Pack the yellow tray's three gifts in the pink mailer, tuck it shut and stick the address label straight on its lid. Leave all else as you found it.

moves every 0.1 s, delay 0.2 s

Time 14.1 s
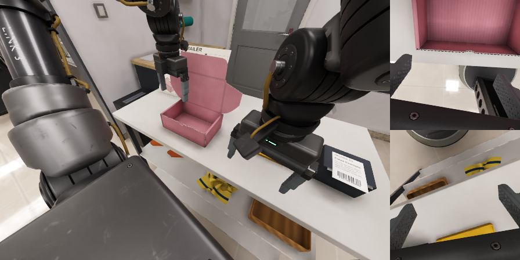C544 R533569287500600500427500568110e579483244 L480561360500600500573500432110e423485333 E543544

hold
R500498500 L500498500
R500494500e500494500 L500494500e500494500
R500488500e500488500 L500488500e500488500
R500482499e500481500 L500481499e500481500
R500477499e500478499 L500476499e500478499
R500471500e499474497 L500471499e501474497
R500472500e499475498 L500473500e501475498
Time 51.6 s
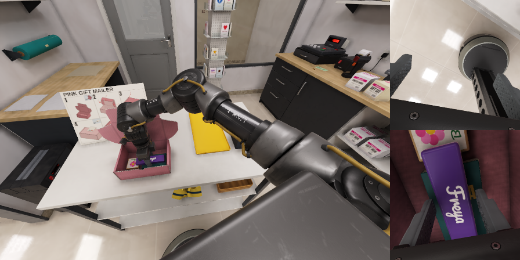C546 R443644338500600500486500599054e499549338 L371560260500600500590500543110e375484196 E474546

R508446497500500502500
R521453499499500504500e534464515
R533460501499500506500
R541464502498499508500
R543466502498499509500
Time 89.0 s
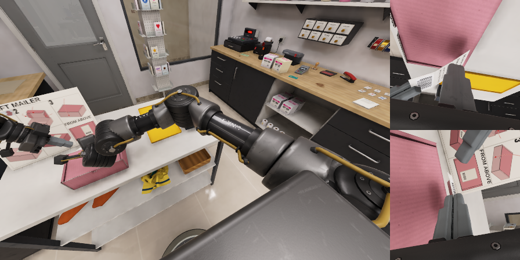C546 R386612333426545549476413544000e492560332 L366614338549582529453497588000e360542258 E474546

hold
R500509500
R501518499 L500500500
R503523495
R505522491 L502503501
R506521489 L514514508
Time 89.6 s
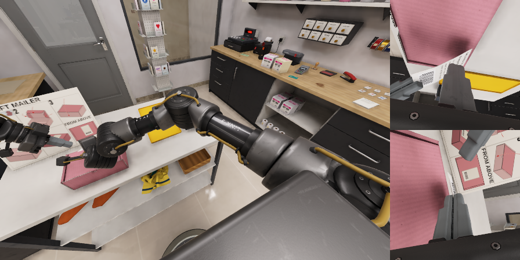C546 R386616333426545549476413544000e492562332 L366614338549582529453497588000e360542258 E474546

R506522490 L528527515
R504523493 L536535519
R504522495 L535537519
R502514497 L525533514
R501505498500500500512 L513526507
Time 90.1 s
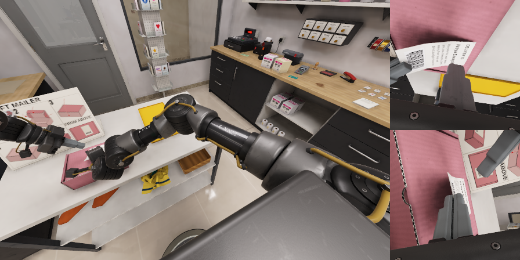C546 R388627329426545549476413544000e491568330 L376624343549582529453497588000e363550263 E474546

L504515501
L501506500
R500500499
R502500500
R510498498497500498500
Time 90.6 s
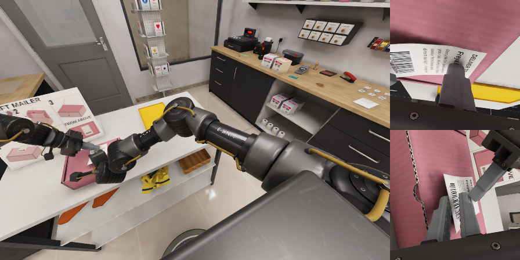C546 R388629328426545549477413544012e490569330 L381633347549582530453496588000e364555266 E474546

R521493497495500497500 L501502499499500500500
R529488508495500497500e527500524 L502496497
R533486522496500498540e533493528 L504490493
R535485533496500498540e538488529 L509490483
R535484534496500498540 L514496475
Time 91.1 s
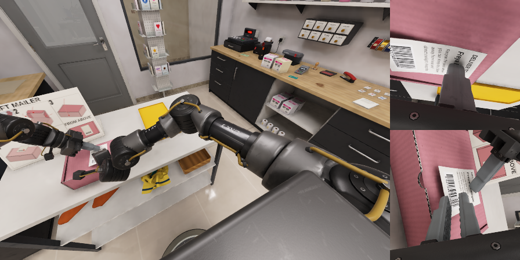C546 R397626329427550547474417549012e500567338 L381632345549582529453497588000e363553264 E474546

R534485535497500498535 L511507478
R532486536498500499500 L505512490
R531488539498500499500 L501511498
R530490537498500499500 L501504500
R520493524 L502496498
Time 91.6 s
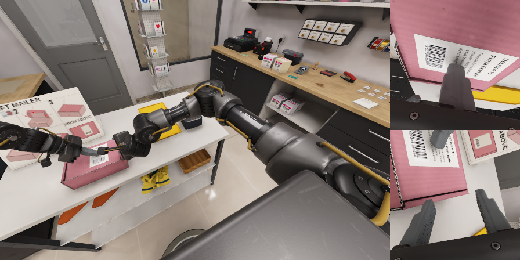C546 R414619346429554544472420553060e519560350 L385633338549582529453497588000e358554257 E474546

R508497510 L504490494
L508490484
L512498474
L510507479
L505512490
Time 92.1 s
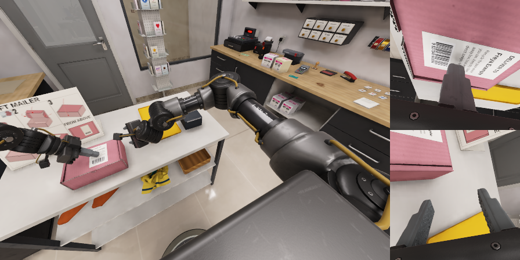C546 R420617354429556543471421554060e526558352 L388630334549582529453497588000e355553251 E474546

L502510499
L499504500500500500540
L493492497500500500540
L485481492499500500540
L471473485499500499540
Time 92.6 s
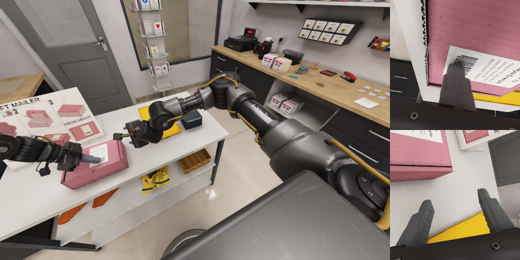C546 R420616354429555543471421554060e525558352 L389633330549582529453496588009e353554248 E474546

L460474479499500499529
L452475475
L451475474
L451476474499500500500
L452476475
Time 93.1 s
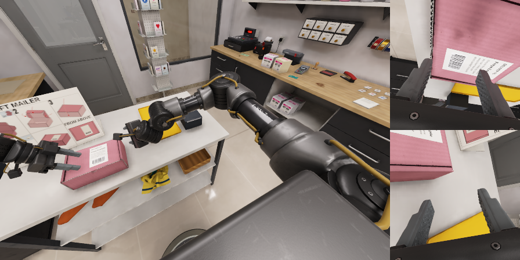C546 R420616354429555543471421554060e526558352 L372621321550582529453498588059e350546239 E474546

L452475475498500499500
L455476477
L471484485
hold
hold
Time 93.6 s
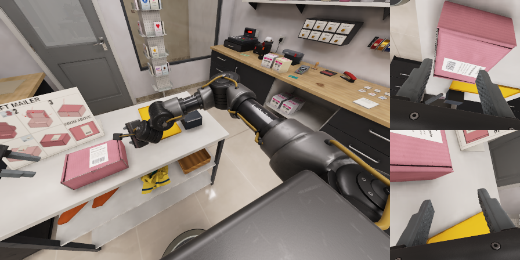C546 R420616354429555543471421554060e526558352 L349609309551582528453500588059e350538236 E474546

L501500501
hold
hold
hold
hold
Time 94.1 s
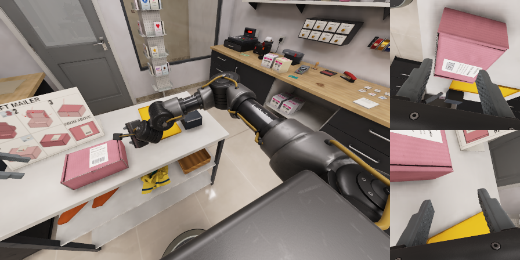C546 R420617354429556543471421554060e526558352 L348609308551582527453500588059e350537237 E474546

hold
hold
hold
hold
hold
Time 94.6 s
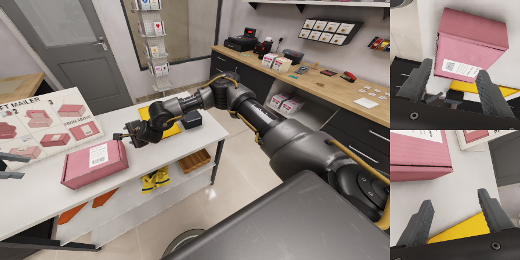C546 R420617354429556543471421554060e526558352 L348609308551582527453500588059e350537237 E474546

hold
hold
hold
hold
hold
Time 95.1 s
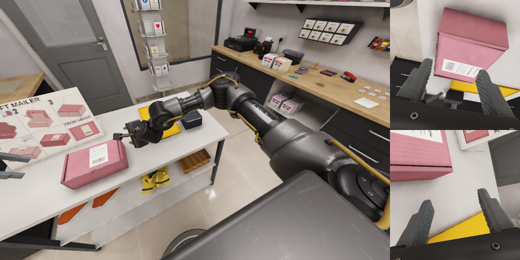C546 R420617354429556543471421554060e526558352 L348609308551582527453500588059e350537237 E474546

done
